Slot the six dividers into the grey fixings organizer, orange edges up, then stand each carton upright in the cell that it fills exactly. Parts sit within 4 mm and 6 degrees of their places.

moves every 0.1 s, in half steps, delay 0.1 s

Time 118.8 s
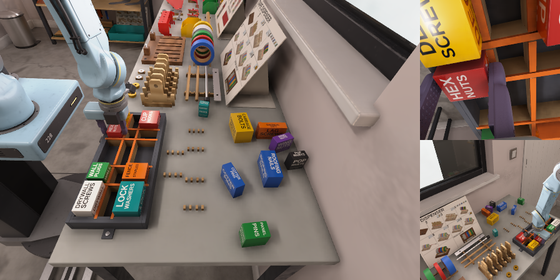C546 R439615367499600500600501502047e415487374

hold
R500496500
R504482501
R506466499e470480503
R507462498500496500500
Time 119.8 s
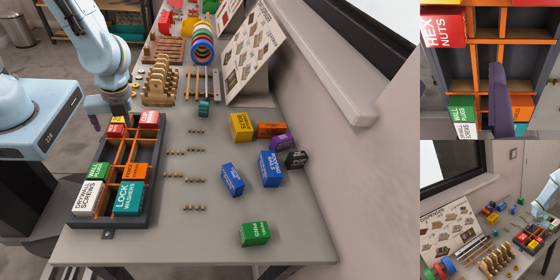C546 R447603361499600500595501532067e407482371

R581500427499406498500
R581500429500404498500
R583500427500402500500
R581502429500406500500
R578502432500408500500
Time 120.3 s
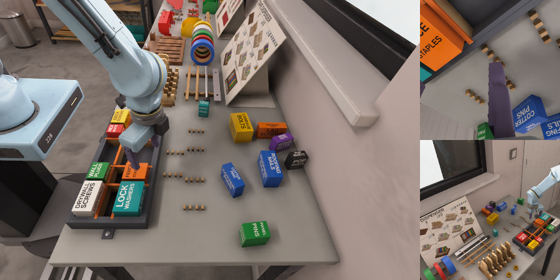C546 R470603342499600500533500594067e415491352

R574500433500412500500e524556426
R571500437499416506500e528560437
R566500438496418509500
R566502440493420513500
R564502437488422516500
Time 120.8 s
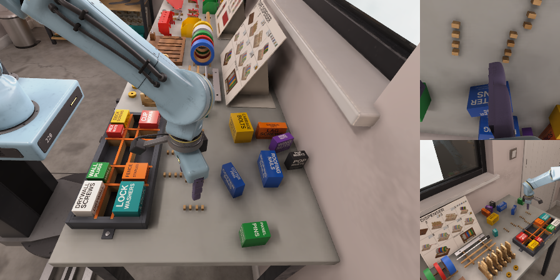C546 R490603324494600497453500588067e423507335

R567502436484420517500
R572500433477414517500
R575500428472410516500
R576506432468414513500
R573512435465420508500
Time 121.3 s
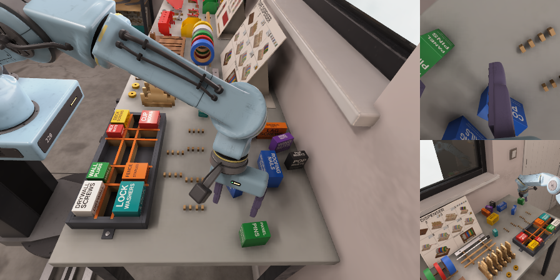C546 R510603305491595470404499528067e438527336

R557518452473438502500
R536520472482460500500
R517514488490480498500
hold
R502500500
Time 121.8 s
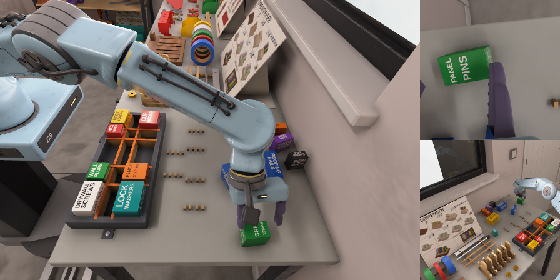C546 R521607296505588453401499487067e443538338

hold
hold
R500508500
R500518500
R500532500
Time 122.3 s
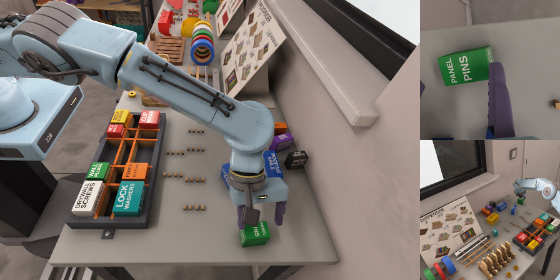C546 R521608296505588453401499487067e443538338

R502536500
R504532501
R504522501500500500473
R502510500
hold
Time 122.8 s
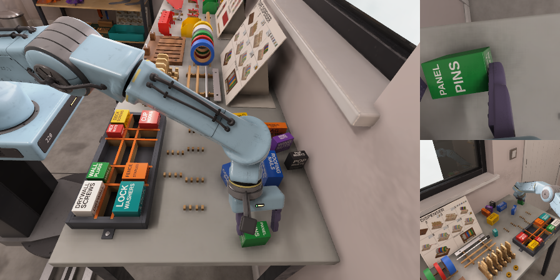C546 R522616296505588453401499487061e444543338

hold
hold
R500492500
R500478502
R495450505
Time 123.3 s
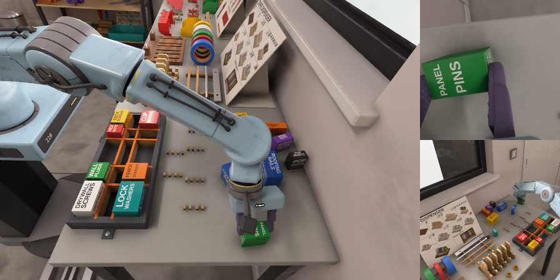C546 R522615296505588453401499487054e444543338

R487428513
R470420532e468414505
R453424550500502500500
R437444567500504500500
R426470577
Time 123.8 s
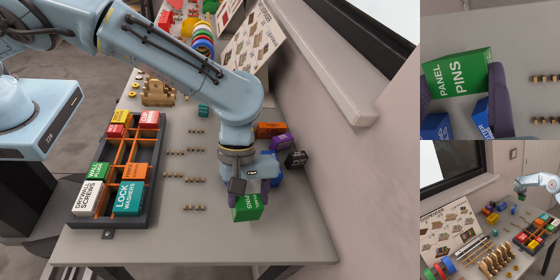C546 R513596304505588453401500488054e437524340

R423488582501504502500
R418496585
R417500587500504500500
R415500589500506500500
R415500589
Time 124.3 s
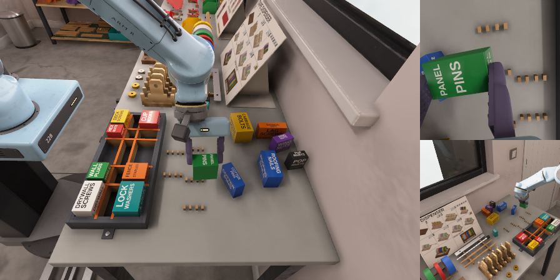C546 R491594327504588453400500491054e425501350

R417502587500504500500e464454537
R417502589500506500500
R415502589
R414500591501504502500
R417500589501504502500
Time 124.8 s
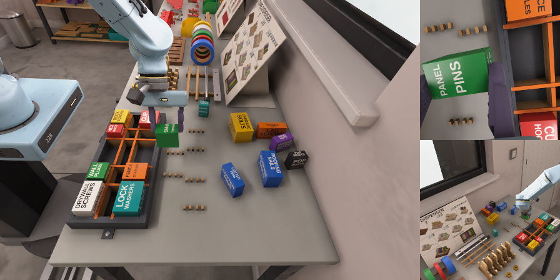C546 R467594350502588452400500495054e415488361

R427506579500504500500
R437516567500504500500
R456532545
R478548523
R493544511
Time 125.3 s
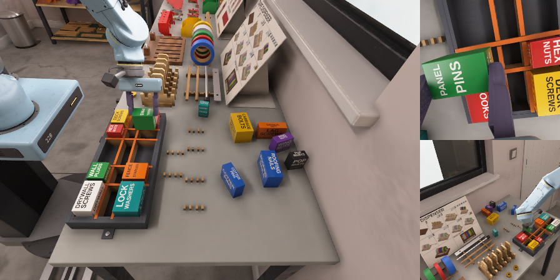C546 R450599367501588452400500497054e410484371

R499528504
R498512501
R500504500
hold
hold
R500500500
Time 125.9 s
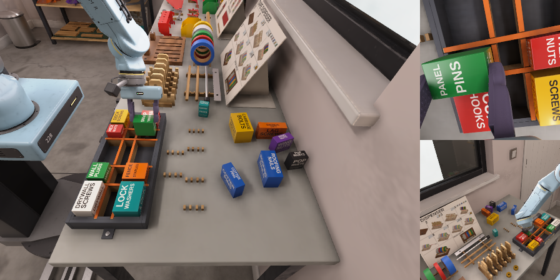C546 R450604368501588453400499498054e415488372

R500504500500502500500
R502508499
R502510499
R502510500
R500510500
R500510500
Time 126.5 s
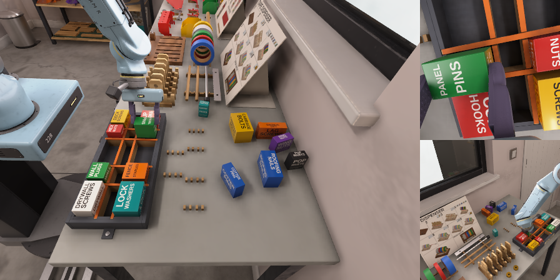C546 R450606368500588453400499498054e417489372

R500510500
R500510500
R500510500
R500510500
R500510500
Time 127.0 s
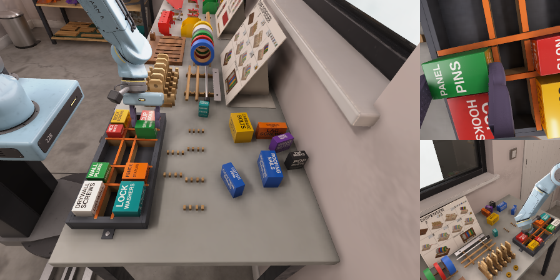C546 R450609367500588453400499498054e420491372

R500510500e510508494
R500510500
R500510500
R500510502
R500510500
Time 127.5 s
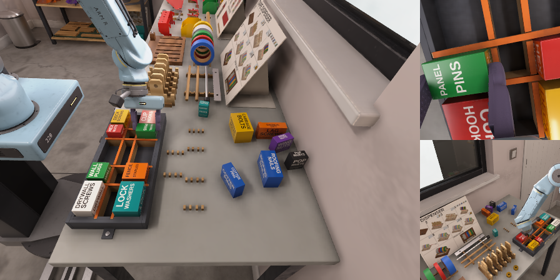C546 R450612367500588453400499498054e422493372

R500510500500500500510
R500506500500500500507
hold
hold
hold
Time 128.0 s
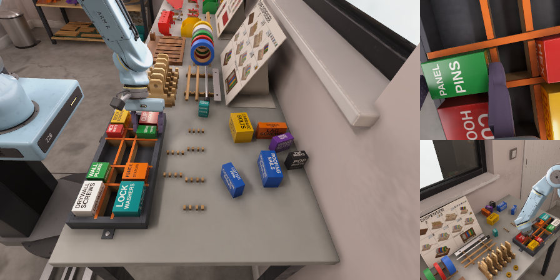C546 R450614368500588453400499498061e424494372

hold
R496480499
R496464501
R501460504
R512466511504502501485
R535468527510506500500
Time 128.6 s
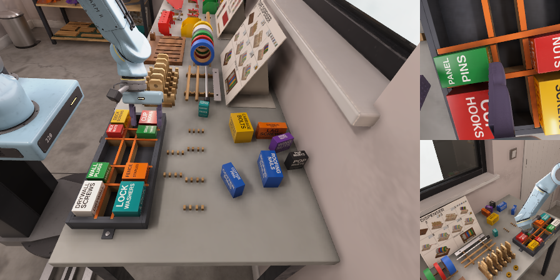C546 R450607368500588453400499498061e419490372

R557474545519508498500
R583486565527508498500
R598496579532510497500
R607502585533512498500
R607504585533512498500e556560483
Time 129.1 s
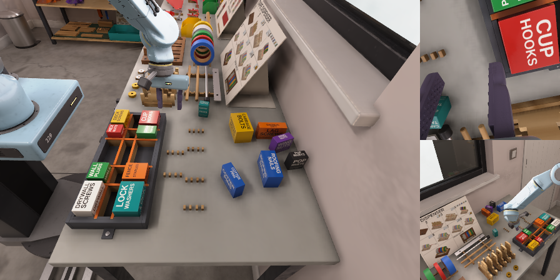C546 R470603385498597474400500507046e422493369

R597508577530510497500e555564486
R586516568526510496500
R564522550520508494500
R540526530513504497500
R517516514507502498500
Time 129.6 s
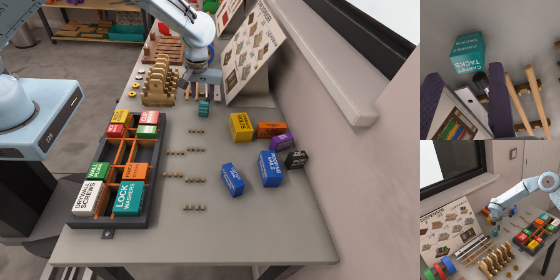C546 R492607403499600497401499515046e435509367

hold
hold
hold
R502510500
R502520500
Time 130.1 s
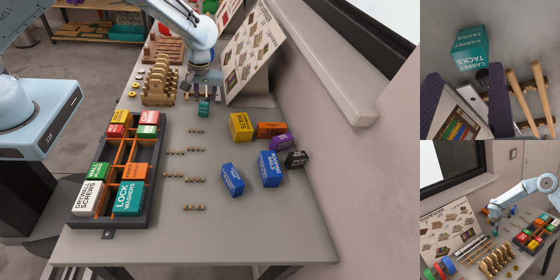C546 R494608404499600499401500516046e437511367

R502530500
R500536500
R502532500
R504524499500500500473
R502512499
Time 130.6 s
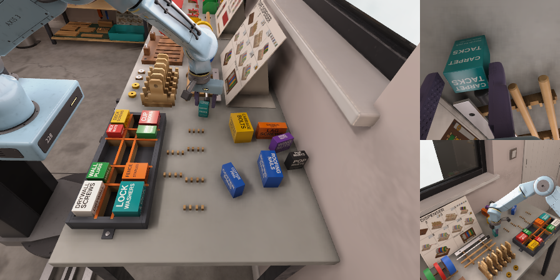C546 R494616405499600499401499515046e440516368

hold
hold
R500498500
R500490500
R498476500
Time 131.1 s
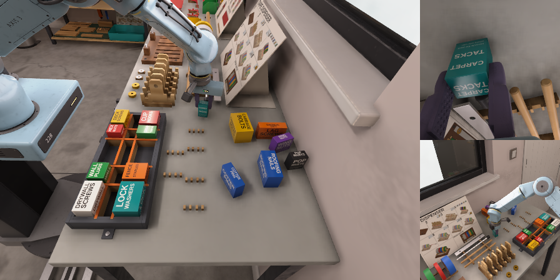C546 R494617405499600499401499516033e441517368

R493450494500506500500
R484428488500514500500
R460420476500530500500
R437426462502548500500
R416448447502566500500
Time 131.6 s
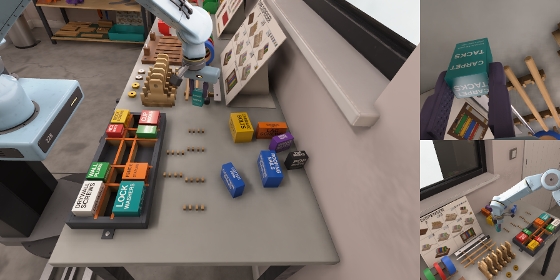C546 R488601400500600499405500532033e433505366

R400472437500578502500
R395490434500582502500
R396496436500582502500
R397500434500582502500
R400502437500580500500
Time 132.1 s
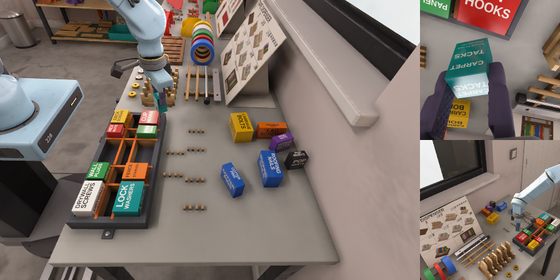C546 R461595383499600500452500588033e411486362

R416508447500566500500e450472496
R440518461500548502500
R466536477500528502500
R486548490500512500500
R497542497
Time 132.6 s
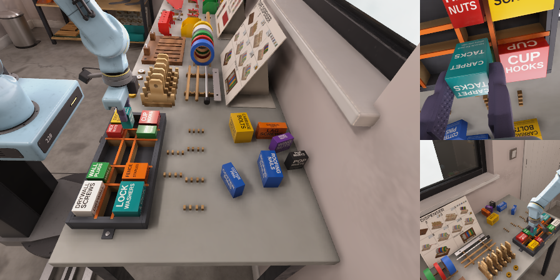C546 R444601372499600500497500600033e402480362

R500524500
R500508500
R500502500
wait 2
R500502500
R500506500
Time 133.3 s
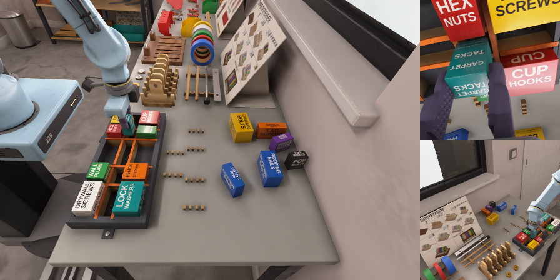C546 R444605372499600500498500600033e406483362

R500510500
R500512500
R500512500
R500510498
R500510500
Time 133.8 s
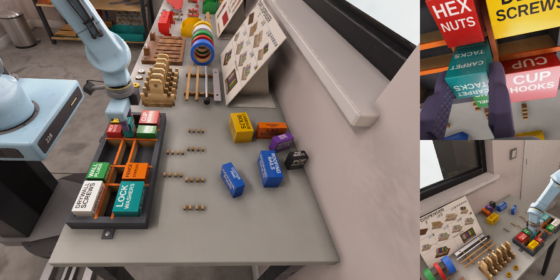C546 R444608372499600500498500600033e409484362

R500510500
R500510500
R500510500
R500510500
R500510500
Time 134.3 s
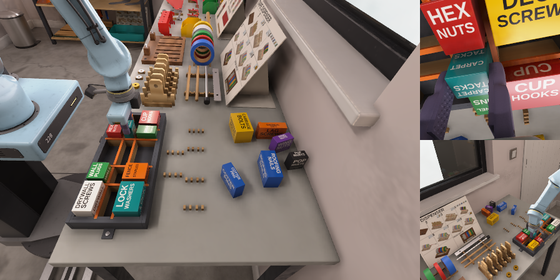C546 R444611372499600500498500600033e411486363

R500510500
R500510500
R500512500
R500512500
R500510500500500500510
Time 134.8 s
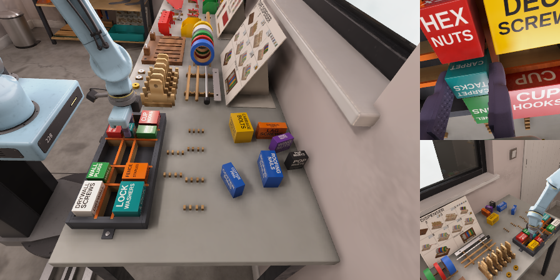C546 R444614372499600500498500600033e414488363

R500506500500500500507
hold
hold
hold
hold
R499482504
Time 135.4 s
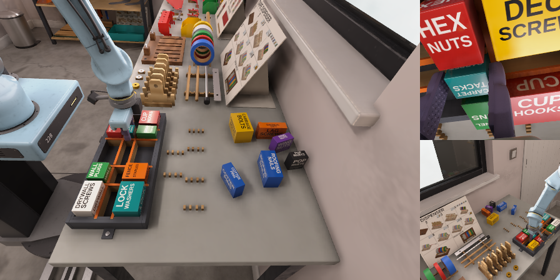C546 R444615371499600500498500600040e415488363

R501464506
R505460503500498500500
R514466501500492500527
R538468503500476500500
R562470507500460500500
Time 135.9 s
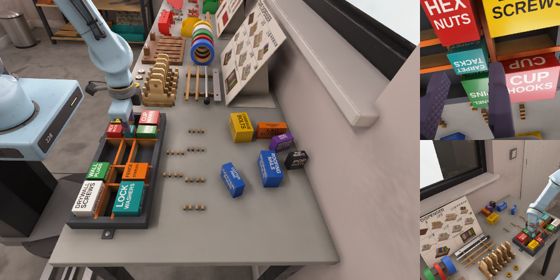C546 R446608372500600500495500600041e409484362

R591482507500444502500
R609494510500432500500
R621500511500424500500
R625500512500422500500
R627502512500420500500
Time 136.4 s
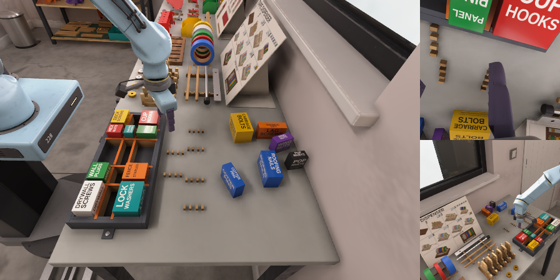C546 R471603375499600500443500582067e419493356

R627502512500420498500
R621502511500424498500
R613502509500428500500
R607508509500434500500
R595514508500442498500
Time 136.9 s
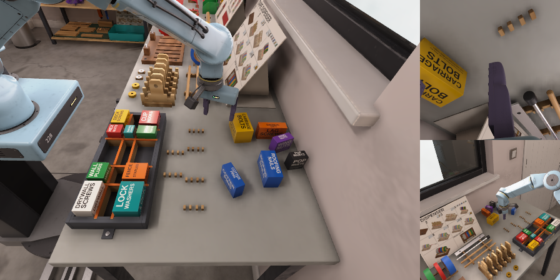C546 R505603379498600499403498522067e437515355

R572520507500454498500
R546524505500470498500
R524518502499484498500
hold
hold
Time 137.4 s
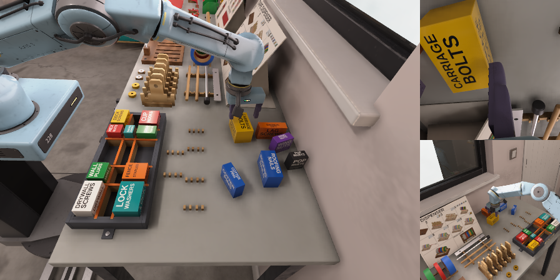C546 R522608381499600499401499485067e447532361

hold
R501508502
R501518504
R501530502502500500500
R500536500e507524489
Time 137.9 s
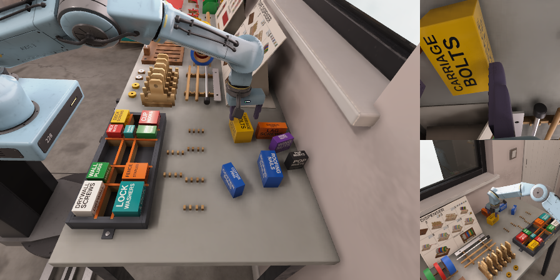C546 R522610381499600499401499485067e447533361

R502530500
R504520501500500500473
R502510500
R500504500
R500500500
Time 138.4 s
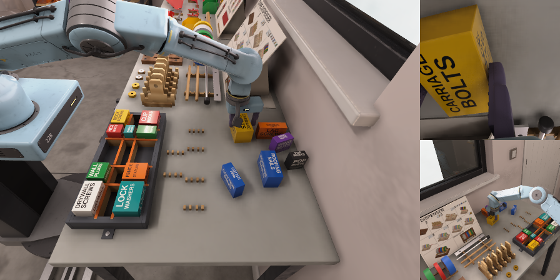C546 R522617381499600500401499485057e449538361

hold
hold
R500498500
R500488500
R498474500
R493446496
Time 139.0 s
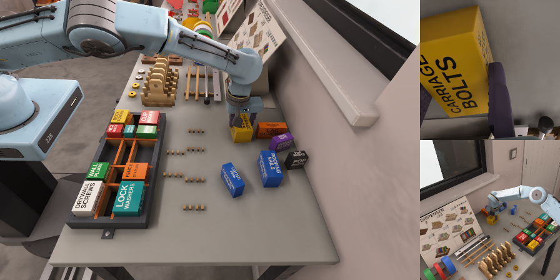C546 R522616381499600500401499485054e449537361

R480422491
R449412480500504498500
R421422469
R401448460500504500500
R391476457500506502500e425418445
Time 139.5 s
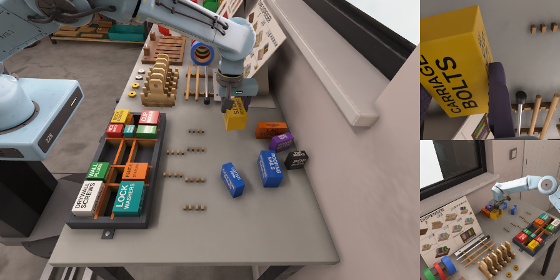C546 R512598377500600500401500487054e439518354

R386492454500508502500
R384496452500506500500
R382498453500506500500
R382498453500506500500
R384500453500506500500
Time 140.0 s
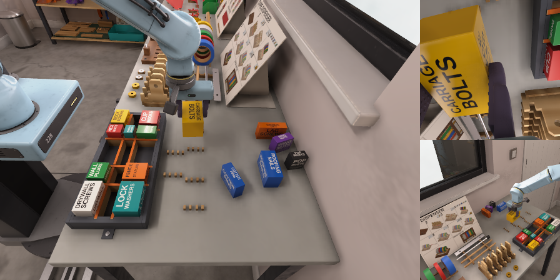C546 R481595363499600499400499493054e418497342

R384500453500506500500
R401504460e432466482
R421512469500504500500
R451532480
R480548491
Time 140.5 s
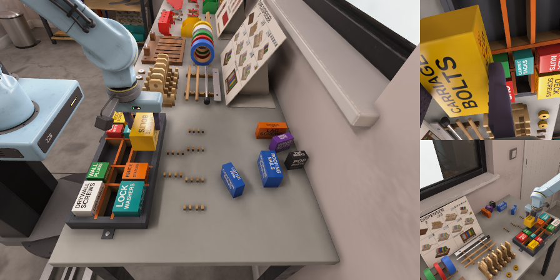C546 R453596352499600500400499497054e399486337

R497544497
R498526500
R498508500500500500500
R500502500
hold
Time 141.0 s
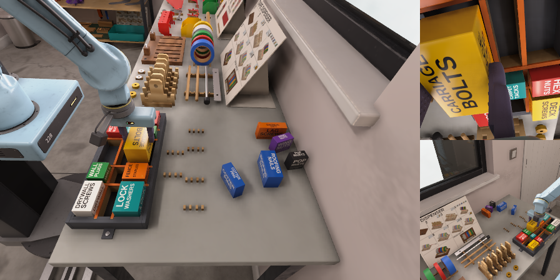C546 R450605350499600500400499498054e403490335

hold
hold
R502502499
R502508499
R502510499
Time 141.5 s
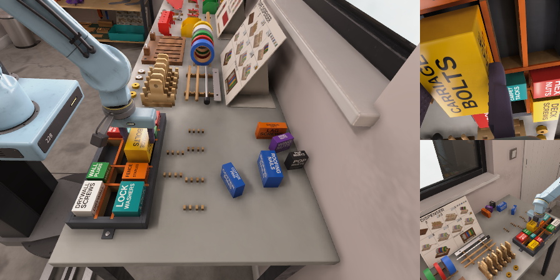C546 R450606350499600500400499498054e403490335

R502508500500500498500
R502508500
R500508500
R500508500
R500510500
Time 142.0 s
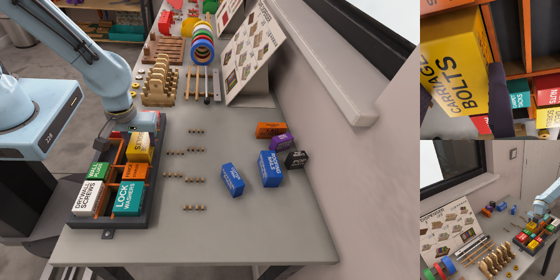C546 R450609350499600500400499498054e405491334

R500510500
R500510500
R500508500
R500508500
R500508500
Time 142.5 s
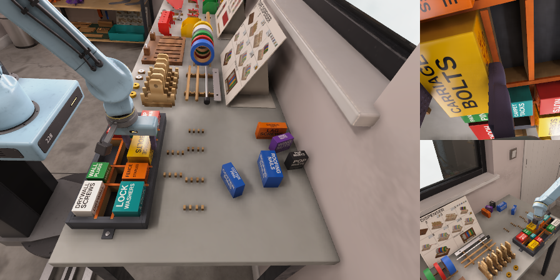C546 R450612350499600500400499498054e408493334

R500510500
R500510500
R500508500
R500508500500500500510
R500504500500500500507
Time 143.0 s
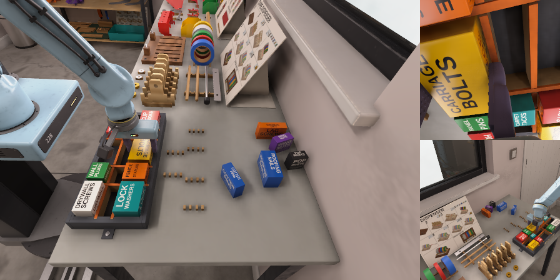C546 R450615350499600500400499498055e410495334

hold
hold
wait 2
R498482501
R496464501
R498462501
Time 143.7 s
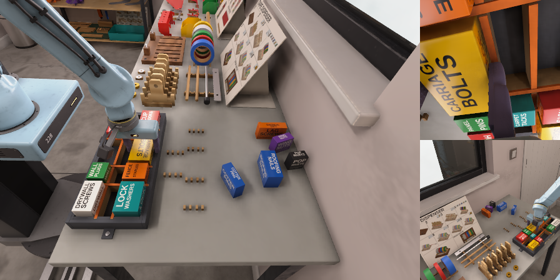C546 R450614350499600500400499498061e409494334

R505468503500500500504
R524458512496496501500
R546446521494494501500
R570456535492492500500
R589474542488490499500
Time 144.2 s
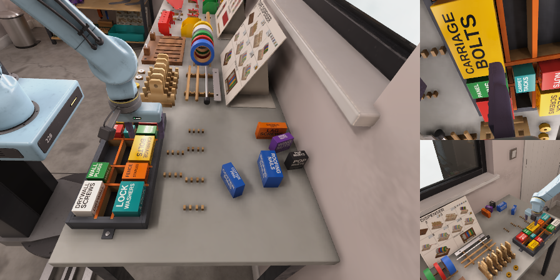C546 R455602353499600497400499496065e405489338

R601490549486488499500
R605496552486486499500
R592500545488488499500
R577500537490490498500e554538532
R554500525492494498500
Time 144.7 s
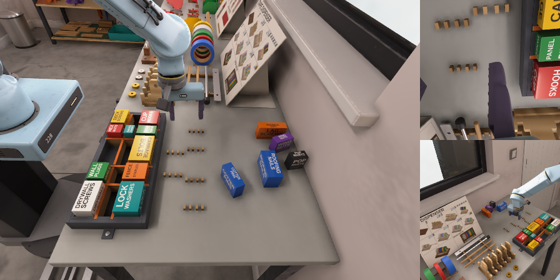C546 R481598366501599486401499485065e421497350

R532500514494496499500
R515500506
hold
hold
hold
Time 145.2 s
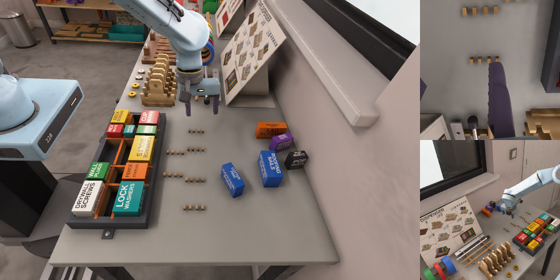C546 R489598370502598481402499481065e426501354

B500499500
B500493500
R500500500 B500481500
B500467500
B500455499
B500447499
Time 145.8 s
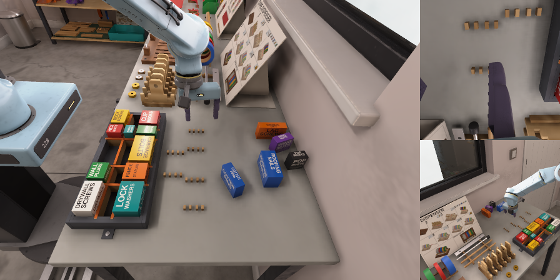C546 R489598363503598481402499481065e426501346

B500443500
B500442500
B500444499
B500449499
B500459500
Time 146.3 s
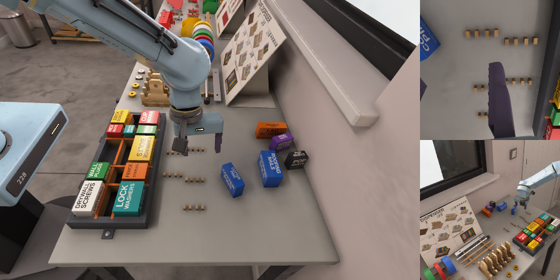C546 R490598331503598481402499482065e427501315

B500471500
B500484500
hold
hold
hold
